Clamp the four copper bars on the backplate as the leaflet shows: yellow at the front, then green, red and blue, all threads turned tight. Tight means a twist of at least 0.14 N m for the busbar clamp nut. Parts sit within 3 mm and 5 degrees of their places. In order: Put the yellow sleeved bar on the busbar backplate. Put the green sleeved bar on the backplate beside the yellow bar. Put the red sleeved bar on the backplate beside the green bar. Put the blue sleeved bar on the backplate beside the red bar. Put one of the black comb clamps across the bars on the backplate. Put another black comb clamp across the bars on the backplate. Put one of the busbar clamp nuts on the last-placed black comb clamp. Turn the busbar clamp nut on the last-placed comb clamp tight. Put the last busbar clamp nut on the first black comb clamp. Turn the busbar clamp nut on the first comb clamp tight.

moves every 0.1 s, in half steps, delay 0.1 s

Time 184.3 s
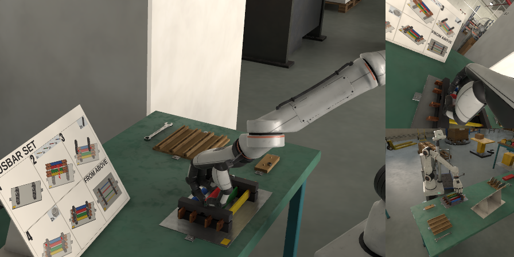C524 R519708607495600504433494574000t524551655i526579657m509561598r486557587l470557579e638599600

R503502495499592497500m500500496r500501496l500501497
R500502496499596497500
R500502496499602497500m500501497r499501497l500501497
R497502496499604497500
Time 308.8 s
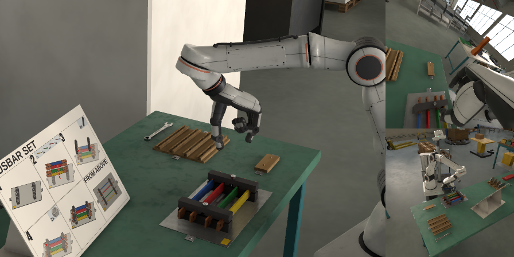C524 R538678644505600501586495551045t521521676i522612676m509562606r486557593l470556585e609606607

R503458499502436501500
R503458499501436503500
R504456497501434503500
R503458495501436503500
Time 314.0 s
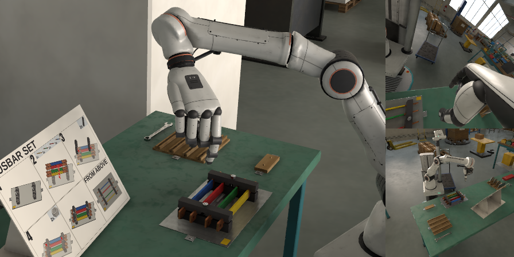C524 R512658584502600500540499408045t522521676i522612676m509562606r486557593l470556585e594615605

done
